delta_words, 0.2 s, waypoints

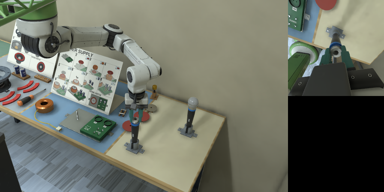R 2 783 944, 0 100 0, 100 0 8, 28. Base. Camera 1808, 3 57 82, 100 -5 0

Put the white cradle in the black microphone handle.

R right 0 open 16 B500500500
